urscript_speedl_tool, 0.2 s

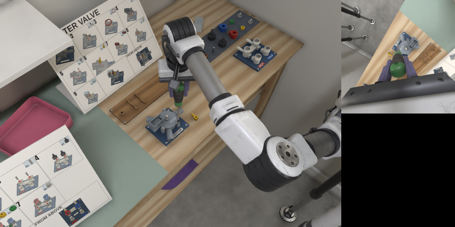R 22 707 537, 1 100 -3, -100 1 -6, 31. Base. Camera 931, 0 84 55, 100 0 0

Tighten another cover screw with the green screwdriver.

speedl(in_tool([-0.002, -0.004, 0.008, -0.02, 0.00, 1.50]), a=5)
rq_move(205)
set_base([0.000, 0.000, 0.00])
